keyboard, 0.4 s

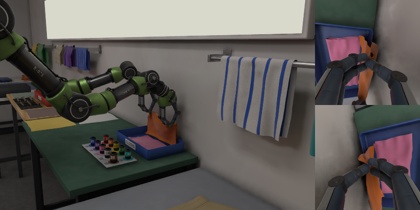R 65 361 1285, 19 98 9, -88 21 -42, 0, tips 0 -4 143, 12 9 145, -12 12 145. L -38 336 1438, 18 98 11, 82 -21 53, 0, tips 0 5 143, 12 -8 145, -12 -7 145. Base. Camera 487, 0 21 98, 100 0 0

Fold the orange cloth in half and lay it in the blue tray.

R> f1 L> d3 w1
